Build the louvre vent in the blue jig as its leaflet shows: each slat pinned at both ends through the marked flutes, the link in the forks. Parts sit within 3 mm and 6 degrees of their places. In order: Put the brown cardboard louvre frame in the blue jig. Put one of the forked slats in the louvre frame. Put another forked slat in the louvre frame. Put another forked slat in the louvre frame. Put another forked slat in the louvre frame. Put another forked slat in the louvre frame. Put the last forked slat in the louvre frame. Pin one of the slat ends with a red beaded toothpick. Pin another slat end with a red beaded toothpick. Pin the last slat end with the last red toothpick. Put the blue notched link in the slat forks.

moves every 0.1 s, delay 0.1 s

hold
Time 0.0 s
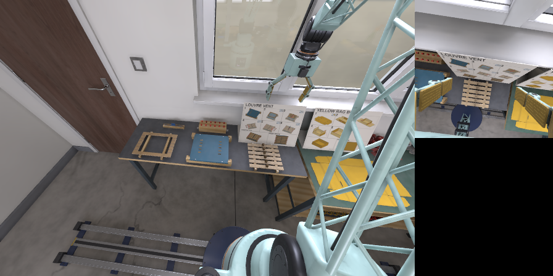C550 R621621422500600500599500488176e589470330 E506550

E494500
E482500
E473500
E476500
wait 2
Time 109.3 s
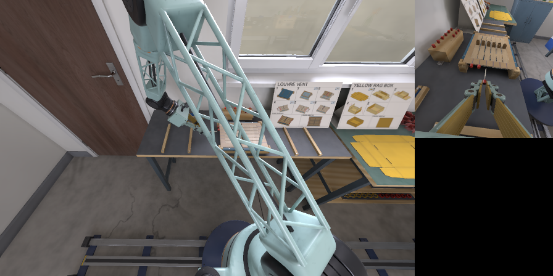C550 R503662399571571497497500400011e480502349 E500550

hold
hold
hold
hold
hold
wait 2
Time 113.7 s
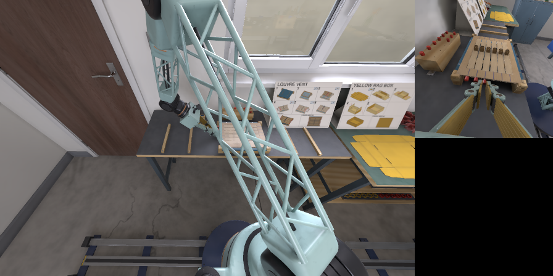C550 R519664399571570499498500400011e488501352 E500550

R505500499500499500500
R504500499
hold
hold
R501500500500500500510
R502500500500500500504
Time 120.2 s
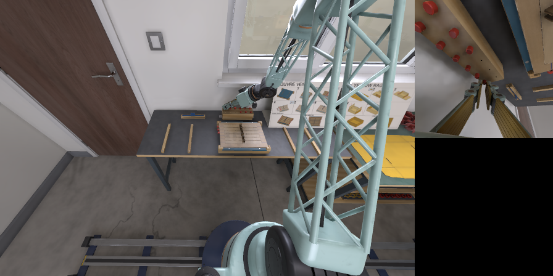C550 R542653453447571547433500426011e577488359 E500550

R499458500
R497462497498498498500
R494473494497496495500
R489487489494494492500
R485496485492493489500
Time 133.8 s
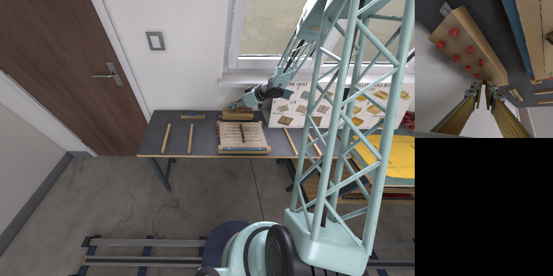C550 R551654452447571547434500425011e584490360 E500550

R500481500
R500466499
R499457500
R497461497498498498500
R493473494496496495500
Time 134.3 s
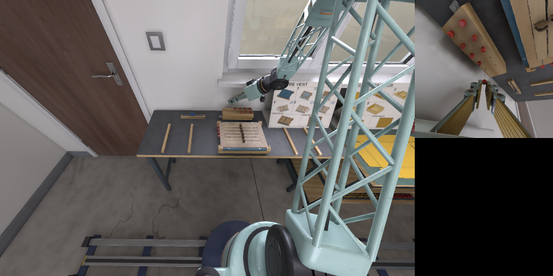C550 R551640452448571547433500426012e582482352 E500550

R486488488494494492500
R481496483492493489500
R480501480491492486500
R479503479490491485500
R478504479490491485500
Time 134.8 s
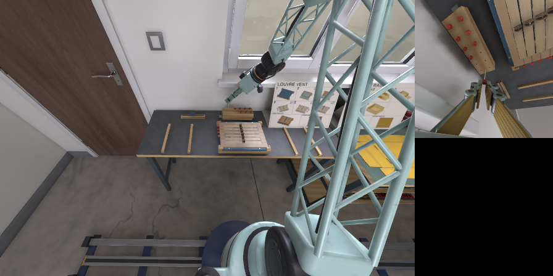C550 R543635445456584532442501418011e572473344 E500550

R478505479489491485500
R478506477489491484500
R477507475490491483500
R475508472490491481500
R474509470491491480500
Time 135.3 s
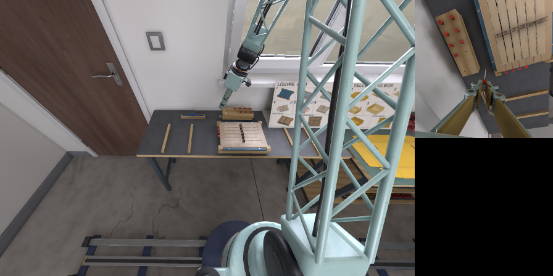C550 R532638433477597511456500410011e555470342 E500550

R472511467491490478500
R472513464491490476500
R472515462491490475500
R473516461492490475500
R474516461494490475500
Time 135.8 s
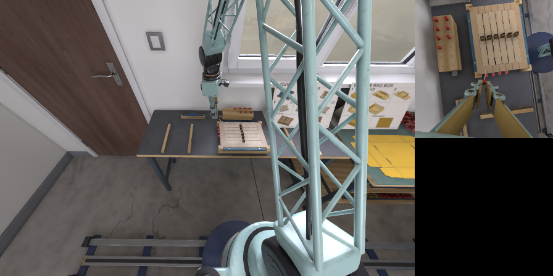C550 R517644415514599496472500404011e531473342 E500550

R475516460495490474500
R477517460496490474500
R480517462497491476500
R483516465497492479500
R487516469497493482500
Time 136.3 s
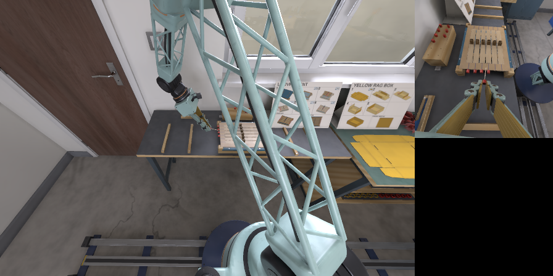C550 R506651396554584495489502401011e499483341 E500550

R490517475498495484500
R495520482498497489500
R499523488498498493500
R502521494
R501514498
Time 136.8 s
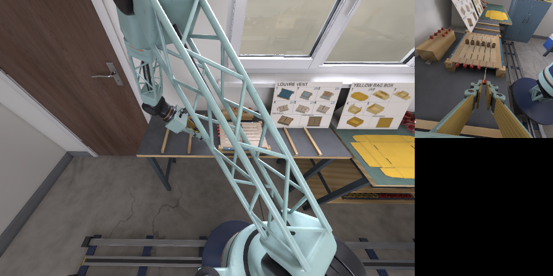C550 R502661386571571498497500400011e478497342 E500550

R501507500
hold
hold
hold
hold
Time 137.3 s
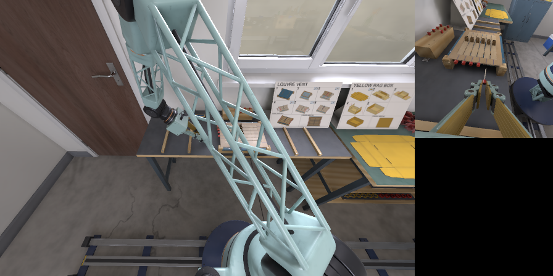C550 R502664386570571497497500400011e477500344 E500550

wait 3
R501500500
R504500500
R506500500500499500500
R506499500
R506499500
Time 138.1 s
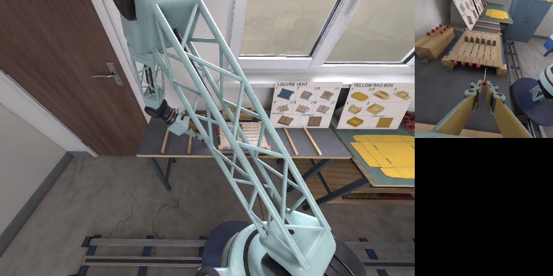C550 R504664386570571498497499400011e478500344 E500550

R506500500
R506500500
R506500500
R506500500
R506500500
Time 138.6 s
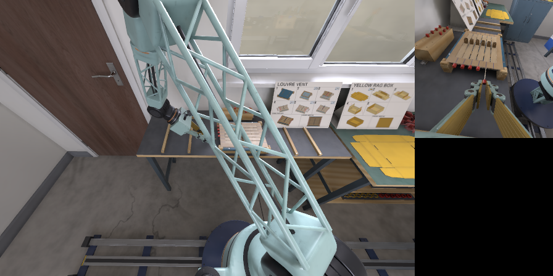C550 R507664386570571498498499400011e479498345 E500550

R505500500
R505500500
R506500500
R506500500
R506500500
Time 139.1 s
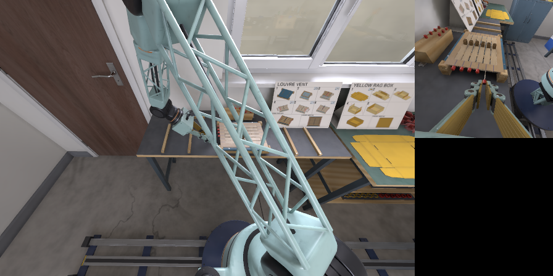C550 R510664385570571498498500400011e481498345 E500550

R506500500
R506500500
R506500500
R506500500
R506500500
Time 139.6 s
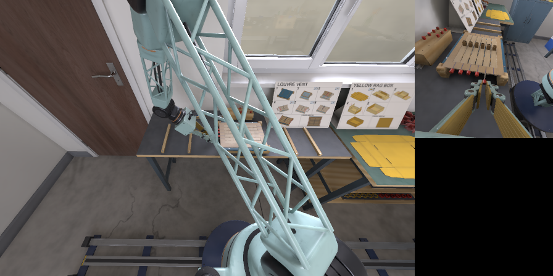C550 R513664385570571498498499400011e483497346 E500550

R506500500
R506500500
R506500500
R506500500
R506500500
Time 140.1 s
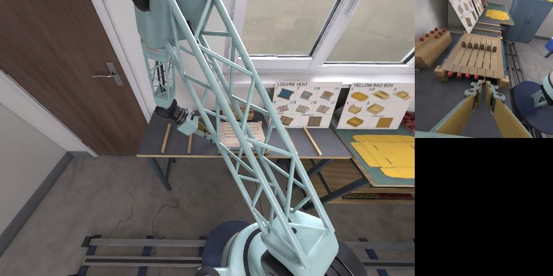C550 R517664385570571498498499400011e485497346 E500550

R506500500
R506500500
R506500500
R505500500
R503499500
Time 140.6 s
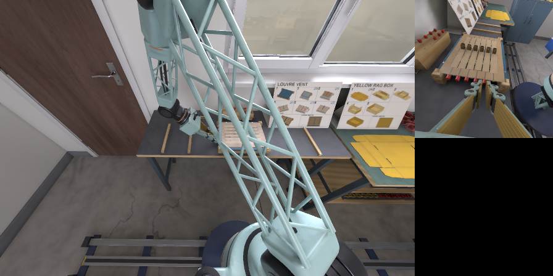C550 R520664385570571498498499400011e486496347 E500550

hold
hold
hold
R500500500
hold
hold
hold
R500500500
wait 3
R500500500500500500510
R500500500500500500504
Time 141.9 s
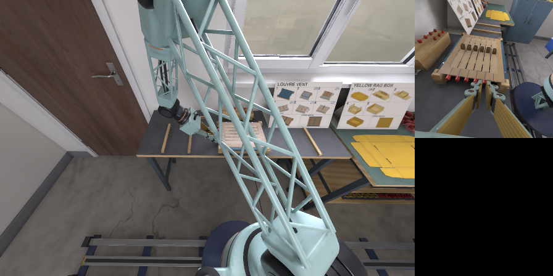C550 R520664385570571498498499400011e487496347 E500550

hold
hold
hold
hold
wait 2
R497495500
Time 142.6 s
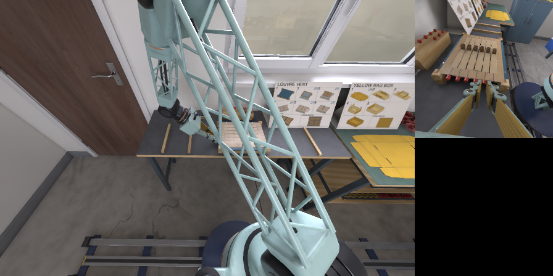C550 R520664385570571498498499400015e487496347 E500550

R494489500
R495477500
R499469502500500501509
R503471507501502505500
R508480513501504509500
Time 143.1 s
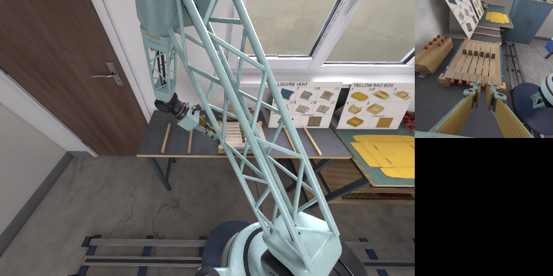C550 R518654386569572499498500400015e489490342 E500550

R513490520501507513500
R517495526501508518500
R519497531502509521500
R521497533503510523500
R521497535504510524500
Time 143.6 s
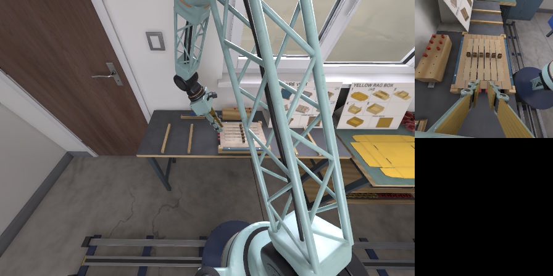C550 R526649398546589493484501401024e510478342 E500550

R522497536506510525500
R522497535507510525500
R521497534507509524500
R520496534508509523500
R520497533508509521500
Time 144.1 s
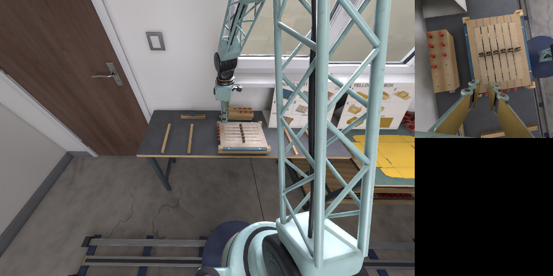C550 R537648416506600497467499406024e540472343 E500550

R519497531509509519500
R517498529509508518500
R517498527509508518500
R517498527510508517500
R516498526510508516500
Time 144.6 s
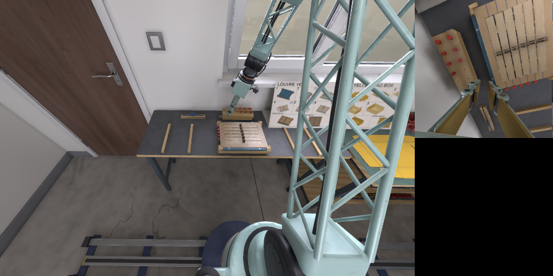C550 R547646431475596513453500412024e561473345 E500550

R515497525511508515500
R516498526511508516500
R516497527511509516500
R516498527511509515500
R514499524510508514500
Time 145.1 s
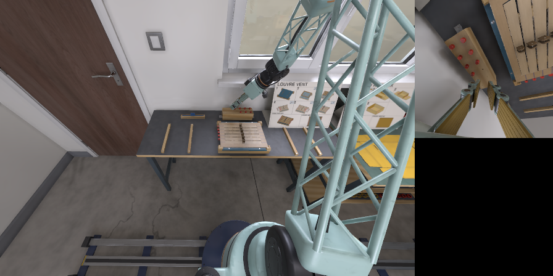C550 R555645444456583533440501420024e577477348 E500550

R512504519509506512500
R509510515507505509500
R504512509505503506500
R501512503503502503500
R500508500
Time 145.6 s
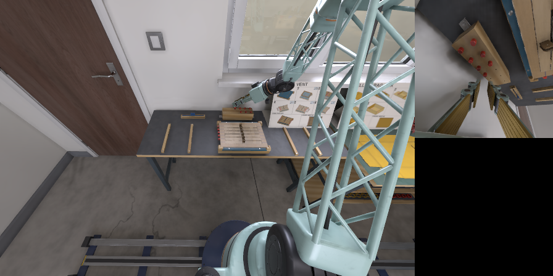C550 R560648452447571546434500425024e588486354 E500550

R499504499
hold
hold
hold
R500505500
R500511500
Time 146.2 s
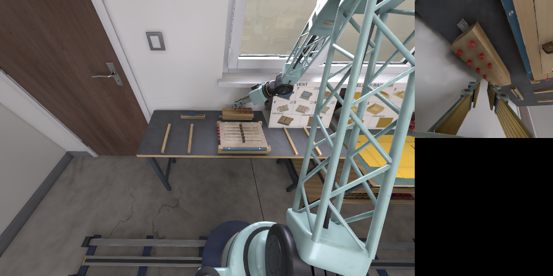C550 R560649452447571547433500425024e589487356 E500550

R500513501
R500510500
R500506500
hold
hold
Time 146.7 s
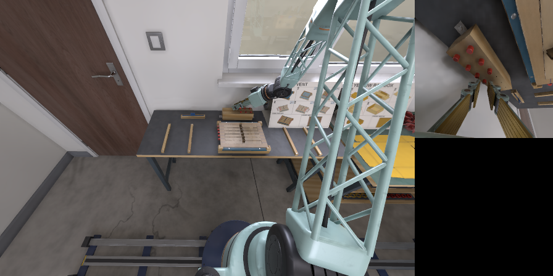C550 R560654452447571547433500425024e589490359 E500550

R500499500500500500476
R500500500
hold
hold
hold
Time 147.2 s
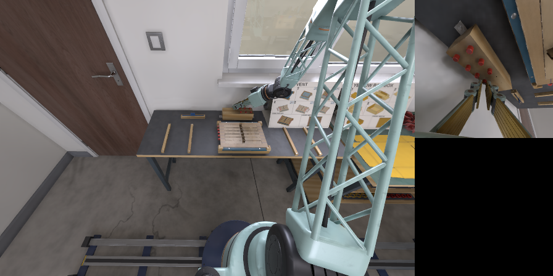C550 R560654452447571547433500425011e589490359 E500550

hold
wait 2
R500491500
R500481500
R500466500
R499458500
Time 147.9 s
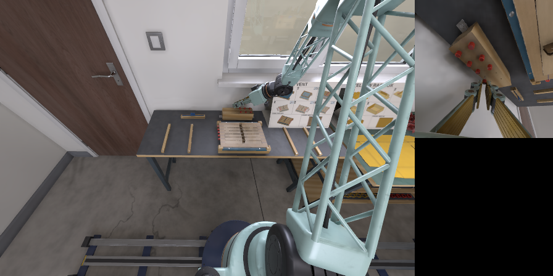C550 R560649452447571547433500426011e589488357 E500550

R496461496498498498500
R492473493497497495500
R485488487494494492500
R479496481492493489500
R475501478490492486500
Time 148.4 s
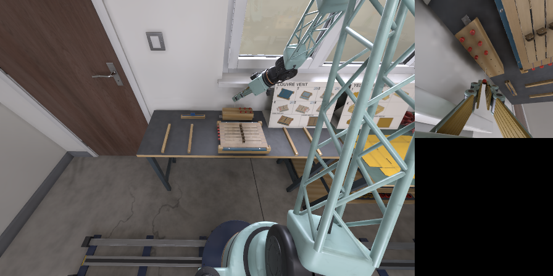C550 R556634448451577541438501422011e582476346 E500550

R474503476489491484500
R474504475489491484500
R474506474489491484500
R473506473489491483500
R472507471489491482500
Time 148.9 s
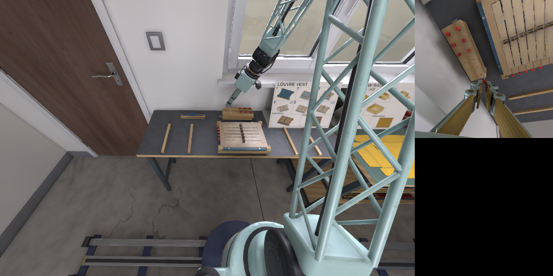C550 R542636436468593520450501413011e565470341 E500550

R471509469489491481500
R470510466490490480500
R469511464491490479500
R468513462491490478500
R469514462492491477500
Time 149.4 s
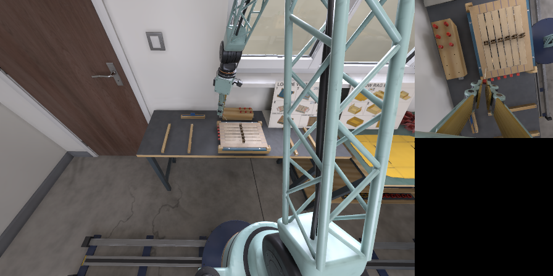C550 R527641419499600501466500406011e543469340 E500550

R471514461493491477500
R472514460494491477500
R473516460495491477500
R474517459496491477500
R476516459497491478500
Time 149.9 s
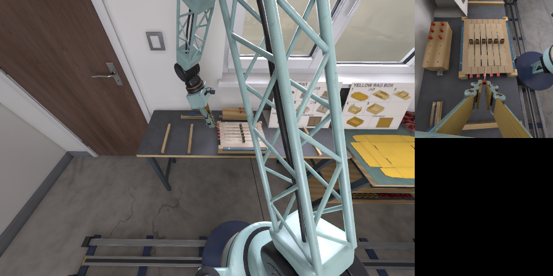C550 R512648399537593494481501402011e514475339 E500550

R479516462497492479500
R483515466497493481500
R487516471497495484500
R490518476498496487500
R495522484498497492500
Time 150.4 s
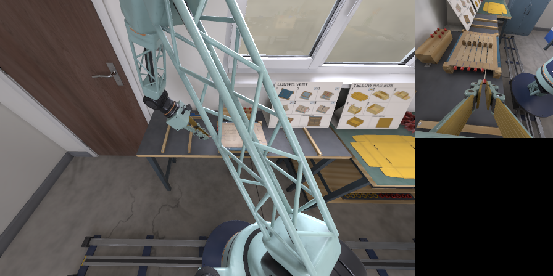C550 R502656382566575498495501400011e484488338 E500550

R500522491498499496500
R503517496499500499500
R502511499
hold
hold
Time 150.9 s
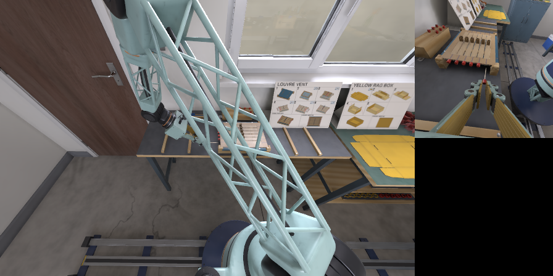C550 R502664379571571498497500400011e475498341 E500550

hold
hold
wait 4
R501500499
R503500500
R505500500
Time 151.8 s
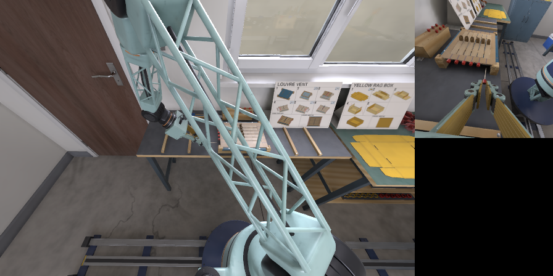C550 R502664379570571498497500400011e475498341 E500550

R506500500500499499500
R507500500
R506500500
R506500500
R506500500
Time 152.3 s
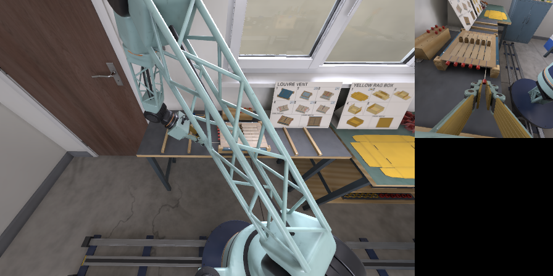C550 R506664379571570499498500400011e476498341 E500550

R506500500
R500500500
hold
hold
hold
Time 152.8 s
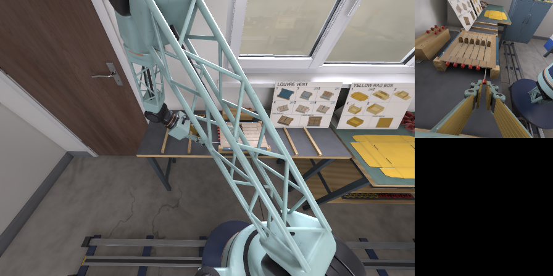C550 R506664379571570499498500400011e477497341 E500550

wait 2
R497500500
R494500500500500501500
R490500500
R488500500
R490500500500500501500
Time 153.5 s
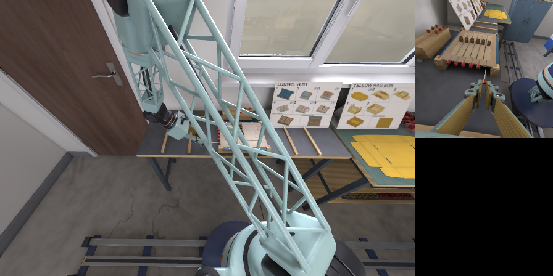C550 R504664379570571499498500400011e476497341 E500550

R494500500
R497500500
hold
hold
hold
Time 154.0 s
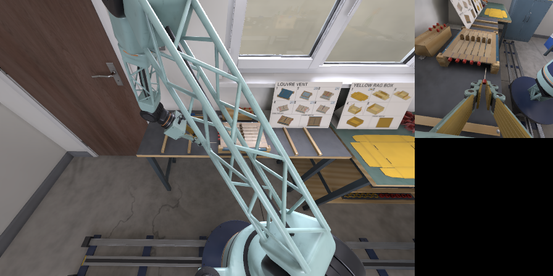C550 R501664379570572499498500400011e475498340 E500550

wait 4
R501500500
R503500500
R505501500
R506501500
R507500501
R506500501500500499500
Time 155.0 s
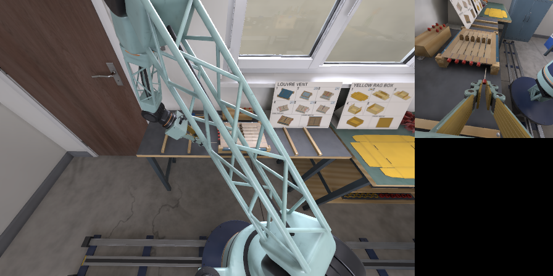C550 R502664379570572499498500400011e475497340 E500550

R506500501
R506501500
R506500500
R505500500
R506500500
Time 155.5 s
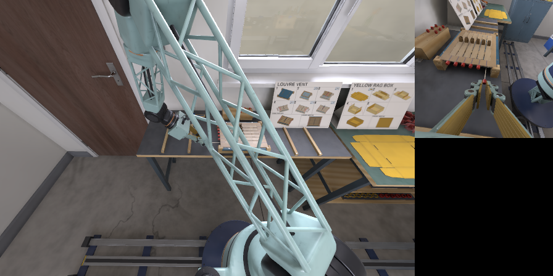C550 R506665379570571499498500400011e477497341 E500550

R506500500
R506500500
R506500500
R506500500
R506500500
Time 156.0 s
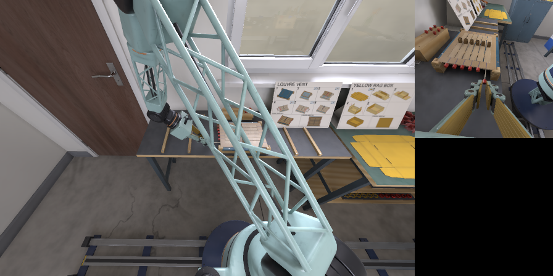C550 R509665379570571499498500400011e478497342 E500550

R506500500
R506500500
R506499500
R506499500
R506500500
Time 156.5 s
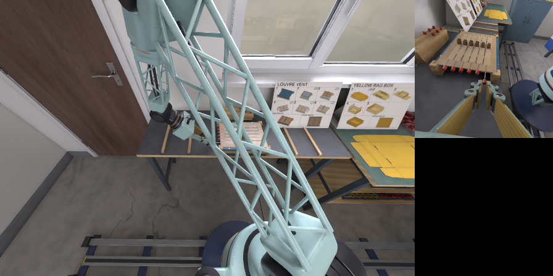C550 R512664379570571499498500400011e480496343 E500550

R506500500
R506500500
R499500500
hold
R496500500
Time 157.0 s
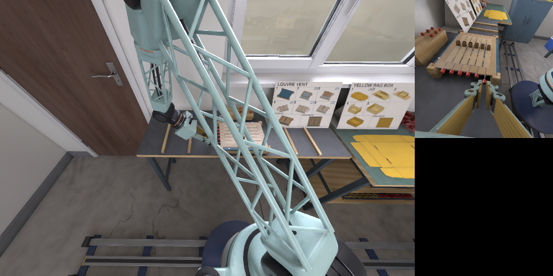C550 R514664379570571499498500400011e481496343 E500550

hold
hold
hold
R499500500500500501500
R498500500
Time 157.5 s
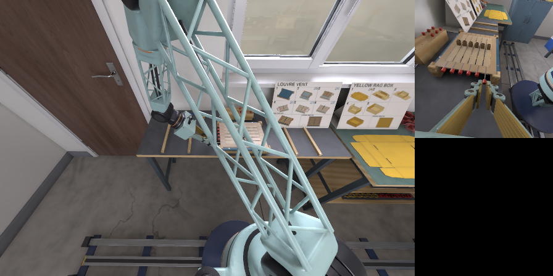C550 R513664379570571499498500400011e481496343 E500550

hold
hold
hold
hold
R502500500
R505500500
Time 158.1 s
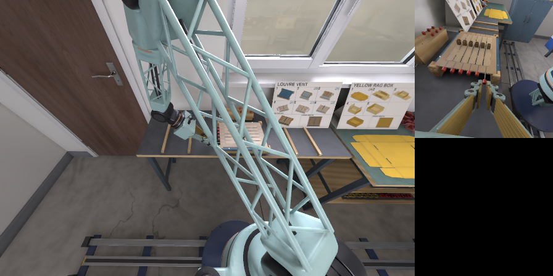C550 R513664379570571499498500400011e481495343 E500550

R506500500
R506500500
R507501500
R508501500
R500500500
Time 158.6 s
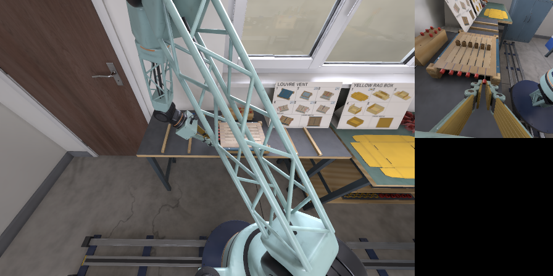C550 R515664379570572499498500400011e483495343 E500550

hold
hold
hold
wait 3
R502501500
R504501500
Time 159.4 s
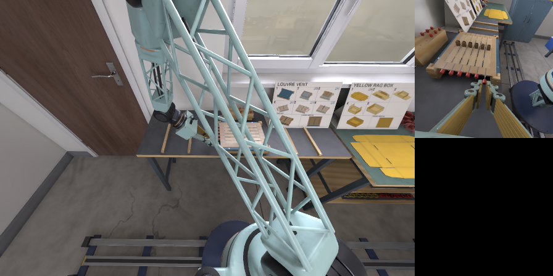C550 R515664379570572499498500400011e482495343 E500550

R506501500
R508501500
R509501500500499499500
R508502499
R507501499
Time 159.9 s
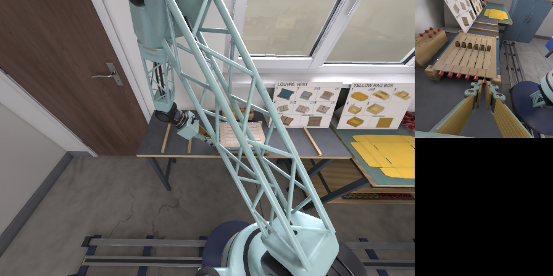C550 R517664379570571499498500400011e484495344 E500550

R499500500500500500500
hold
hold
R501501500
hold
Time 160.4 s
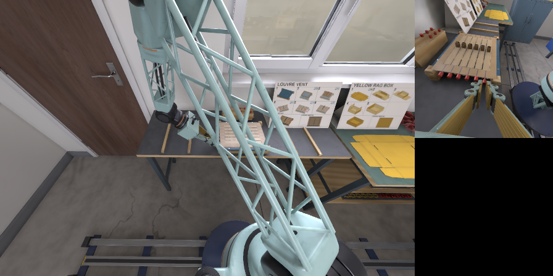C550 R518664378570571499499500400011e483495344 E500550

hold
hold
R502501500
R505501500500500501500
R506501500
R506501500
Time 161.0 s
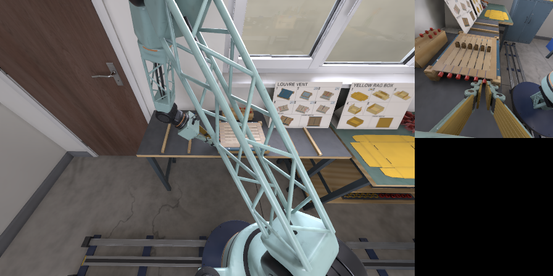C550 R518664378570571500499500400011e484494344 E500550

R499500500500500500500
hold
hold
hold
hold
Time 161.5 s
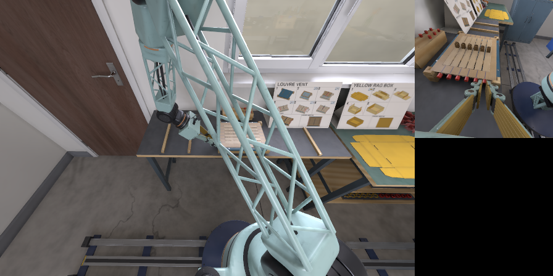C550 R519664378570571500499500400011e484494344 E500550

hold
hold
R500501500500500500510
R500501500500500500504
hold
hold
